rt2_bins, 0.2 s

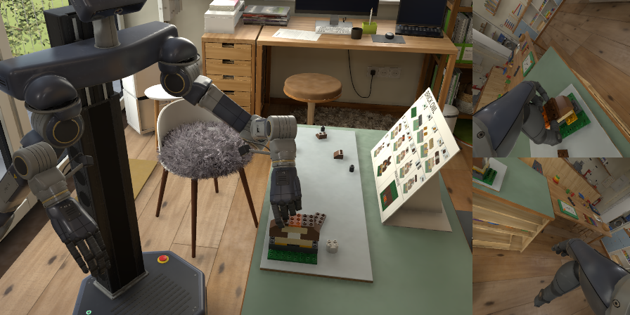R 335 -329 894, 0 0 -100, 100 1 0, 96, tips 15 -12 123, 21 106 124, 4 106 125, -13 107 122, -28 104 102. L 575 87 860, 16 10 -98, -52 86 1, 28, tips 16 -17 107, 16 -76 107, 6 -45 63, -10 -43 55, -22 -42 51. Base. Camera 1083 -692 1601, -56 65 -51, 76 65 0

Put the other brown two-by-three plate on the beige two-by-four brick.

0 128 128 128 128 128 128 0 128 128 128 128 128 128 128 128 128 128 128 128 128 128 128 128 128 135 128 128 128 164 128 130 130 128 126 130 128 128 128 128 128 128 128 128 128 128 128 128
